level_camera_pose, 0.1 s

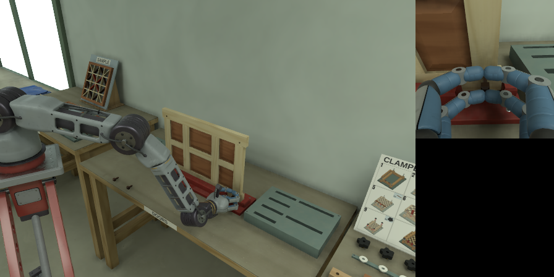R 116 812 1064, 62 19 76, 77 0 -64, 0, tips 19 -8 131, 18 6 131, -18 6 131, -18 -7 131. Base. Camera 872, 0 45 89, 100 -1 0
R529703516562519576577500436000t500500500i500500500m500500500r500500500 B500500500

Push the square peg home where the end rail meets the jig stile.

R531703519562519576577500436000t500500499i500499500m500499500r500501500
